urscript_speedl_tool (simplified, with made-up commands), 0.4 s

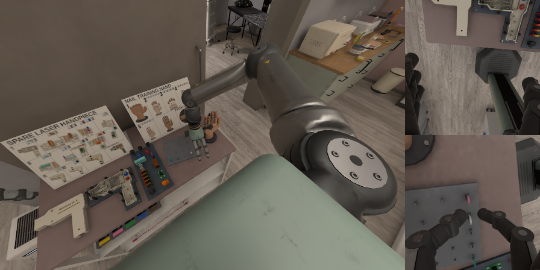R -28 662 418, 7 99 -15, 36 -16 -92, 13, tips 0 -16 145, 23 102 129, 0 14 147, -23 103 129. L -490 356 37, 0 100 0, 82 0 57, 126, tips 0 76 145, 23 -74 147, 0 -74 147, -23 -74 147. Base. Head -35 53. Camera 746, 0 80 60, 100 0 0

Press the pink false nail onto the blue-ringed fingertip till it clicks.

right: speedl(in_tool([0.000, -0.003, 0.026, 0.00, 0.00, 0.00]), a=5)
right: rq_move(230)
right: set_thumb([0.000, 0.000, 0.000])
right: set_index([0.000, 0.000, 0.000])
right: set_middle([0.000, 0.000, 0.000])
right: set_ring([0.000, 0.000, 0.000])
left: speedl(in_tool([0.000, 0.000, 0.000, 0.00, 0.00, 0.00]), a=5)
left: rq_move(0)
left: set_thumb([0.000, 0.000, 0.000])
left: set_index([0.000, 0.000, 0.000])
left: set_middle([0.000, 0.000, 0.000])
left: set_ring([0.000, 0.000, 0.000])
set_base([0.000, 0.000, 0.000])
set_head([0.00, 0.00])
